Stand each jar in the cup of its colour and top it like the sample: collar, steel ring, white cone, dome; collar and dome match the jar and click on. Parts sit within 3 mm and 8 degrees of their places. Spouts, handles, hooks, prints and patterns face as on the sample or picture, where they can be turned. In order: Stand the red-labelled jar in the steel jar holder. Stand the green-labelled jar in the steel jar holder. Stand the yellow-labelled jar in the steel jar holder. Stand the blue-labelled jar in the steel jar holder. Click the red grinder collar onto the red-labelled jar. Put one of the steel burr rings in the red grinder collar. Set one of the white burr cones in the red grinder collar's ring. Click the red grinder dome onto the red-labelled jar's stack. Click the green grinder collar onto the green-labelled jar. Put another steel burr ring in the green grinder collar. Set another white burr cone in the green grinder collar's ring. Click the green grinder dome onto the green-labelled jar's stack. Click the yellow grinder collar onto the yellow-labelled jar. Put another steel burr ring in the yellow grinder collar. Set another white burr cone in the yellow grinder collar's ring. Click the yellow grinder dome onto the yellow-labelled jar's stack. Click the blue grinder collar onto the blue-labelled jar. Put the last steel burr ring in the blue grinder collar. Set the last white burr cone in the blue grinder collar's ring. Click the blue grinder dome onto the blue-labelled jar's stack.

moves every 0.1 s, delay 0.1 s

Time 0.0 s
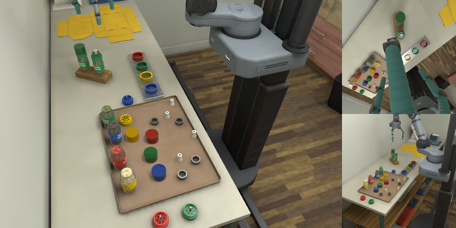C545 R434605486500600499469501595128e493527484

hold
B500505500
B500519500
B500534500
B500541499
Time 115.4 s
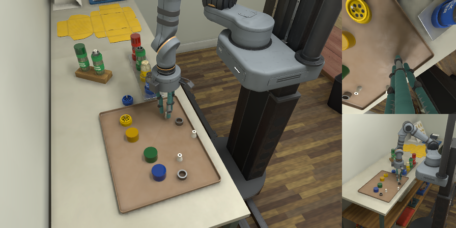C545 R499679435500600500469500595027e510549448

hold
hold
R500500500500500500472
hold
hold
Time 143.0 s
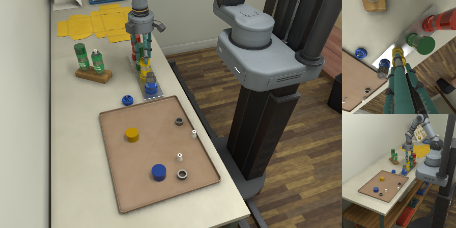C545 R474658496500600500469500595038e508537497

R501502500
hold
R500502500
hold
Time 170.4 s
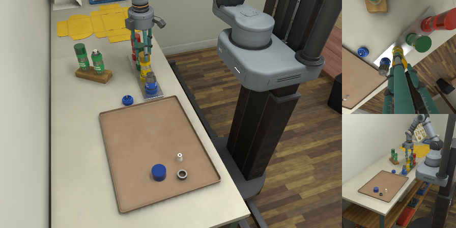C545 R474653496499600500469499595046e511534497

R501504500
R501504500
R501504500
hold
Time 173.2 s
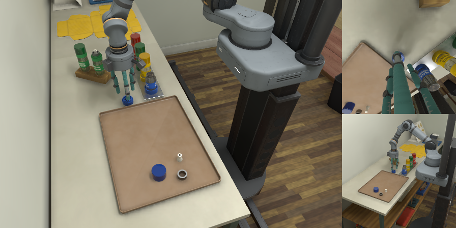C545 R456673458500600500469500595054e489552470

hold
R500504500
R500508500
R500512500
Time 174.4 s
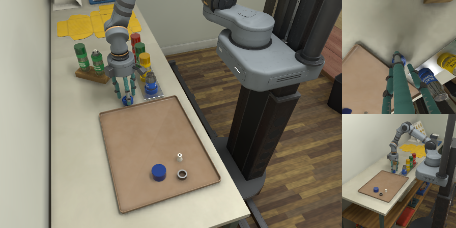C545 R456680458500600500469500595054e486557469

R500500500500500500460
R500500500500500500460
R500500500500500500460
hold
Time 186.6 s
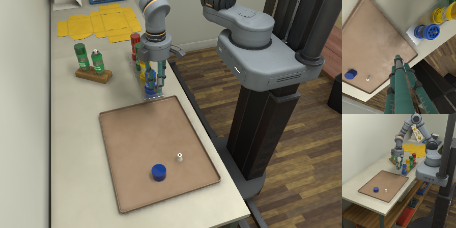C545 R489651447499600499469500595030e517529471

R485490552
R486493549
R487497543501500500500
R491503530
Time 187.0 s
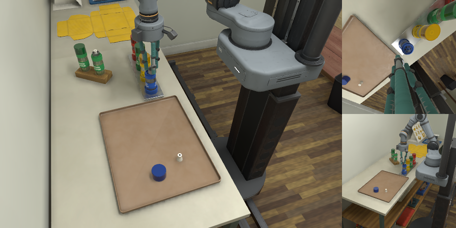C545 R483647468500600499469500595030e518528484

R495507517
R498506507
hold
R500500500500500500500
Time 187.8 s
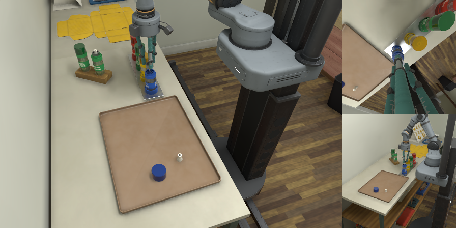C545 R481649475500600500469500595030e516529486

R500510499
R500510500
R501511500
R500511500
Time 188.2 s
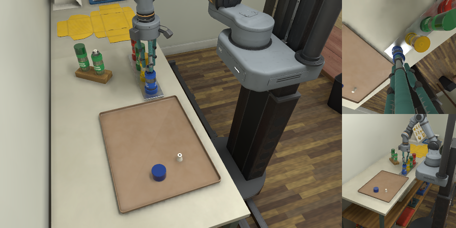C545 R481653475500600500469500595030e513531485

R500509500
R500507500
hold
hold
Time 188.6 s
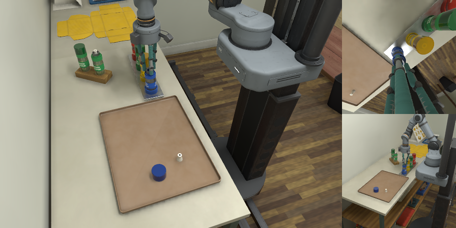C545 R481657475500600500469500595030e511533484

R500502500
hold
R500502500500500499510
R500502500500500499509
hold
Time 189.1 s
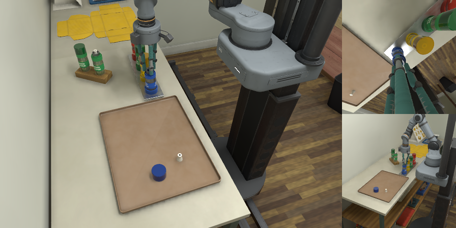C545 R481657475500600500469500595030e511533484

hold
R500498500
R500489500
R501481497
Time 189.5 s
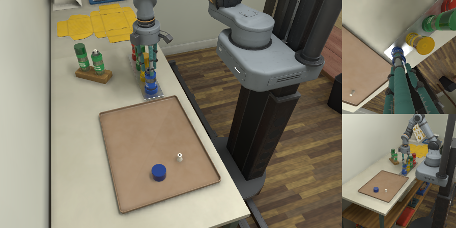C545 R481657475500600500469500595039e510533484

R506479482
R511484467500500500500
R514493456e509498478
R515502452
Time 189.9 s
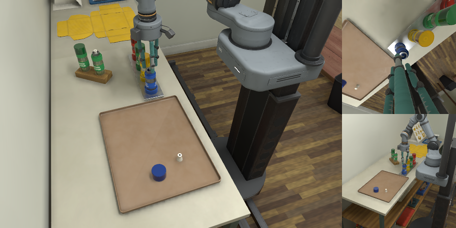C545 R483649468500600500469500595039e516528481

R516507451
R515510451
R515512450
R515512451
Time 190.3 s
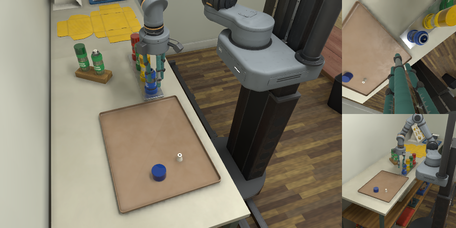C545 R490651447500600501469499595039e517530468

R516513452
R516514452
R515514451
R515513452
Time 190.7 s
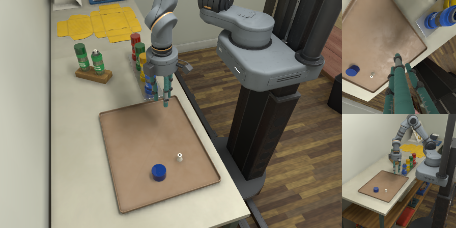C545 R497657426500600501469499595039e516534451

R515514452e505517465
R515515453
R515517454
R514518454
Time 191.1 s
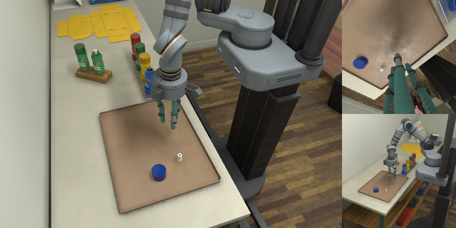C545 R505664403500600501469499595039e518543431

R513519458
R511519464
R507516476
R503513488
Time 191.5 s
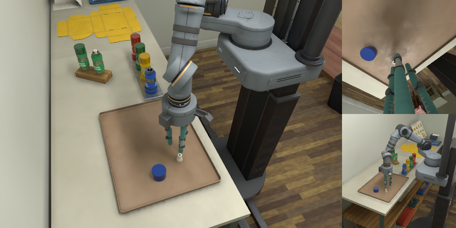C545 R510672387501600501469499595039e519550419

R501507496
hold
hold
hold
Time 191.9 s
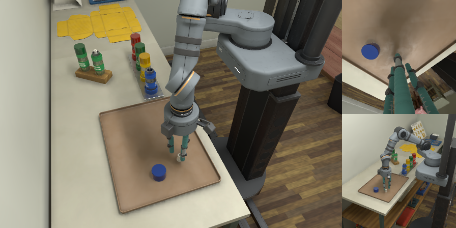C545 R511675384500600501469500595039e520553416

hold
R499504500500500501488
R499509500
R500511499
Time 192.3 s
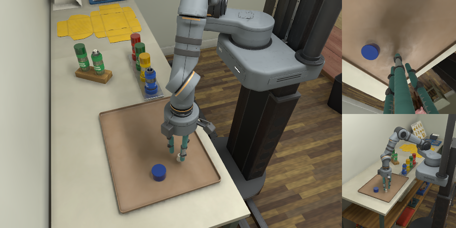C545 R510676384500600500469500595036e520553416

R501511500
R500507500
hold
hold
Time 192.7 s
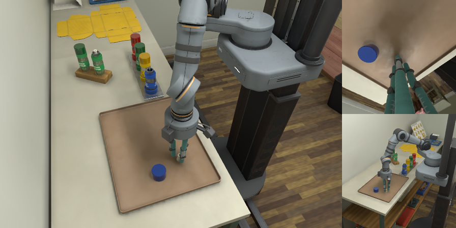C545 R510680384500600500469499595027e519557414

R500499500500500500473
hold
hold
hold
hold
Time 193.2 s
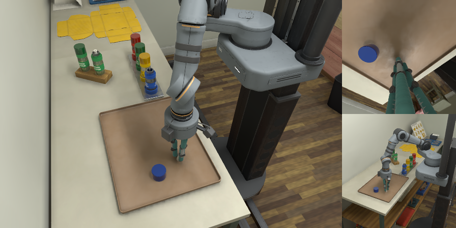C545 R510680384500600500469499595013e519556414

hold
R500499500
R500493500
R499485502
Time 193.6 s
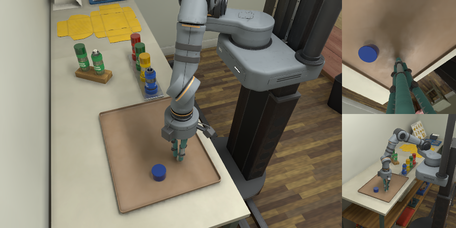C545 R510679384500600500469499595012e519556415

R496479513
R492476525
R489476537500500499500
R486478544
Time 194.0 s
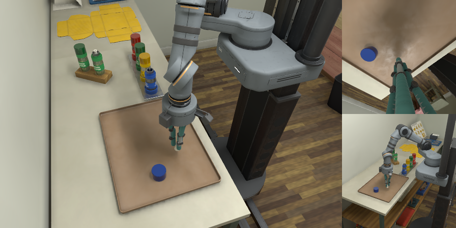C545 R507669393500600500469500595012e519546425

R485480548
R485482548
R485483548e498485540
R485484548
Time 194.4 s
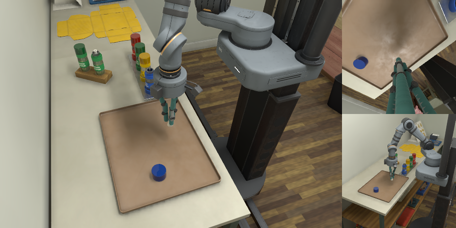C545 R501661411500600499469501595012e517539438

R485484549
R484484549
R484485548
R484486549
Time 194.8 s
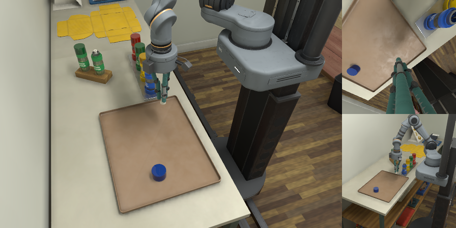C545 R495654432500600499469501595012e517533456

R485486549
R485486549
R484487549
R484489549
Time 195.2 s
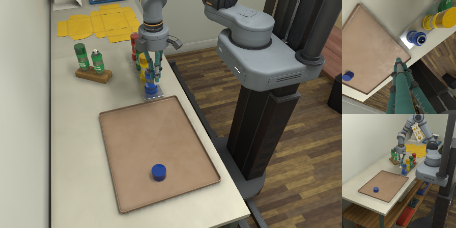C545 R488648453500600499469501595012e518528472

R485493546
R487497540
R490502528
R494506517
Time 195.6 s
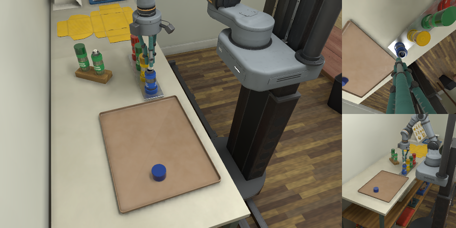C545 R482646472500600499469501595012e518527484

hold
R499501501
hold
hold
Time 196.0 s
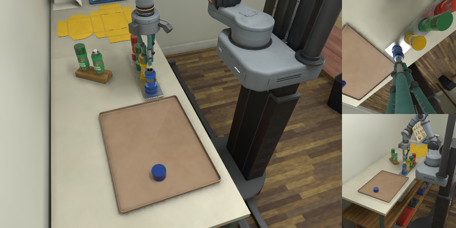C545 R481647475500600500469500595012e517528486

hold
R500504500
R500509501
R500511501
R500511500
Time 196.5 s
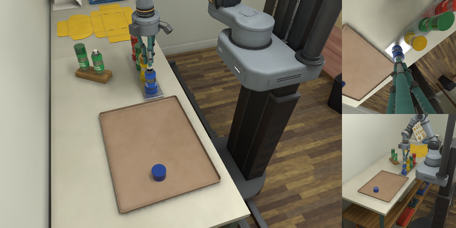C545 R480650475500600500469500595012e515529485

R500510500e497507500
R501510500
R500509500
R500508499
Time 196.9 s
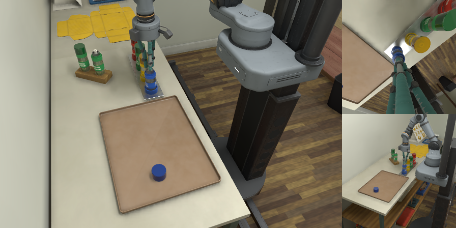C545 R481654475500600500469500595012e513532485

hold
hold
R500503500
hold
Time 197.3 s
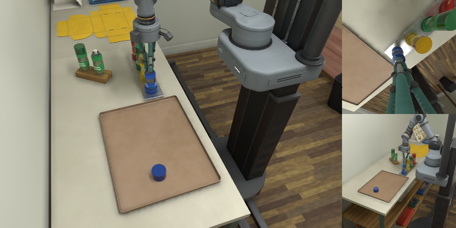C545 R481655475499600500469499595012e512532485

R500503500500500499540
R500503500500500499540
R500503500500500500540
R500500500500500500540
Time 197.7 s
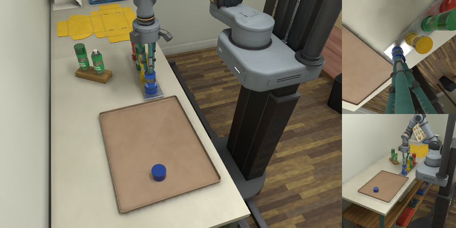C545 R480655475500600500469500595021e512533485

R500501500500500500535
hold
R500500500
hold
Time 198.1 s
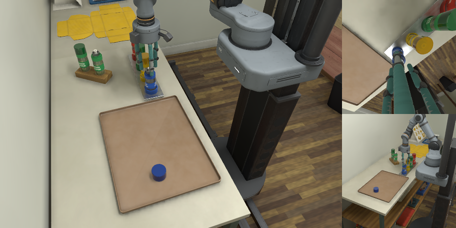C545 R480656475500600500470500595058e512533485

R500498500
R500490499
R500482495
R502481481
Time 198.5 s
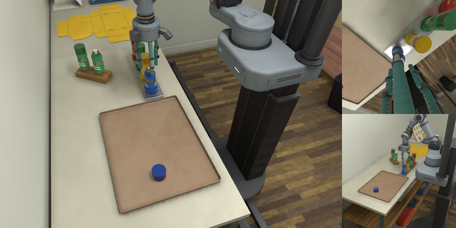C545 R481652474500600500469500595061e515530485

R504485464
R505493453
R505501449
R505506448
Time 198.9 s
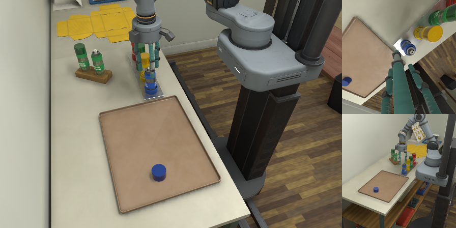C545 R482648459500600500470499595061e516528478

R506509449
R506510449
R506510449
R505511450
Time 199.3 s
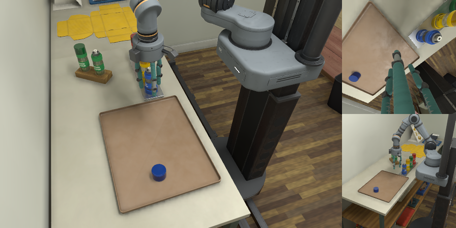C545 R485651437500600501470499595061e513531463

R505512450
R505512450e497516466
R505511450
R506511450
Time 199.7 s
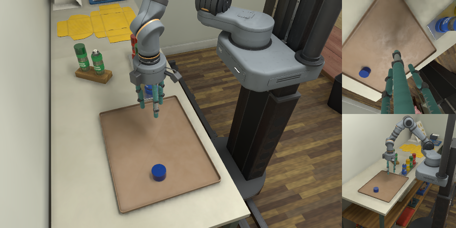C545 R488657415500600501470499595061e511537447

R505512449
R505514449
R505514450
R506515451
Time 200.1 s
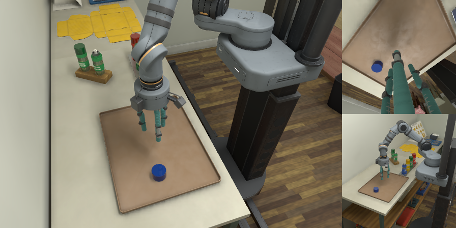C545 R491663390501600501470499595061e510547426

R505516452
R504517456
R503517463
R502516475
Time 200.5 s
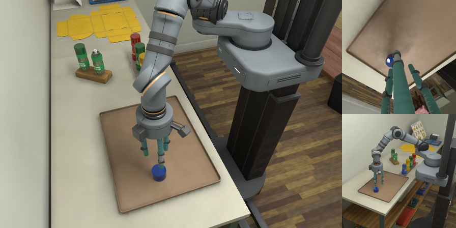C545 R493670371501600501470499595061e510556410

R501513486
R500507495
hold
hold
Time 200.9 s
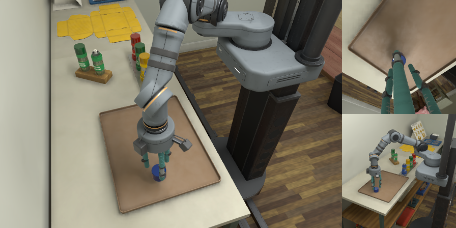C545 R493674368500600501470499595061e510560407

hold
R500500500
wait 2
R500504500
R500508501
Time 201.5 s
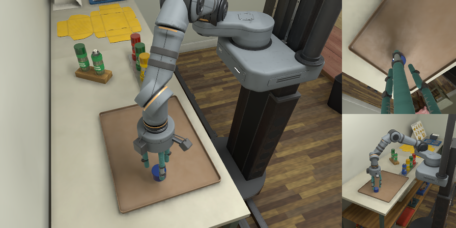C545 R493674368500600500469500595061e510560407

R500511501
R500512500
R500510499
R500508500
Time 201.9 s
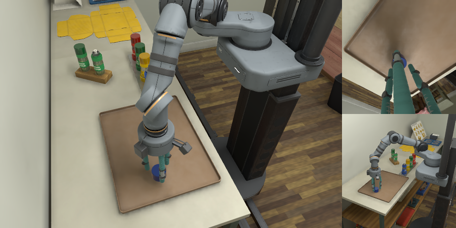C545 R493679368500600500469500595061e509563406

hold
R500501500
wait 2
R500500500500500500460
R500500500500500500460
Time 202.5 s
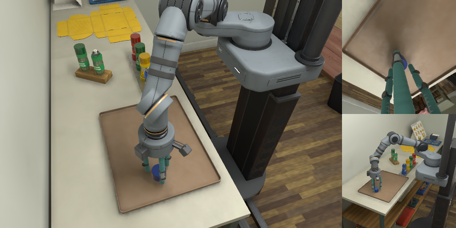C545 R493680368500600500469500595061e509564405

R500500500500500500460
R500500500500500500460
R500500500500500500460
R500500500500500500490
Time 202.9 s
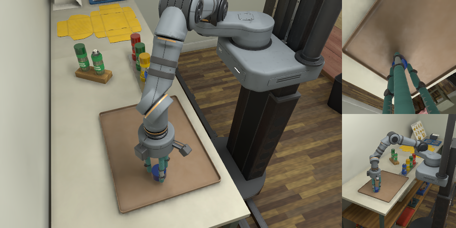C545 R493680368500600500469500595047e509564405

R500500500500500500490
R500500500500500500490
R500496500
R500489500
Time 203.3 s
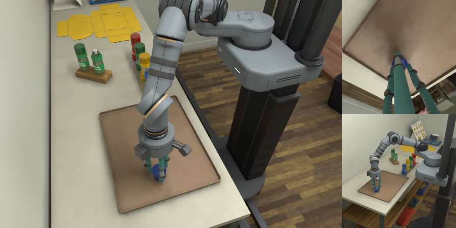C545 R493680368500600500469500595046e509563406

R499482507
R498477520
R497476533
R495477543e500477538
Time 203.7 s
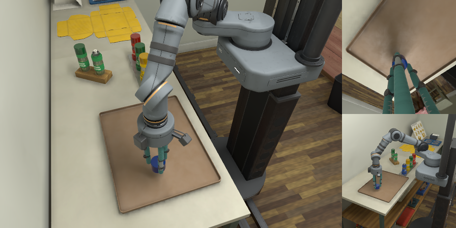C545 R493672373500600500469500595046e509558410

R495480549
R495482551
R495484550
R495485550
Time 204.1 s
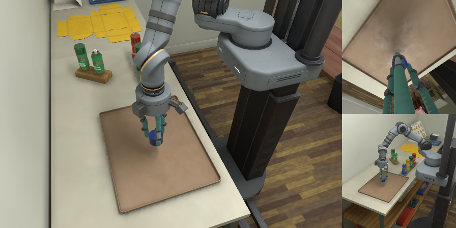C545 R490662397500600499469501595046e510545432

R494485552
R494485552
R495486551
R495486551
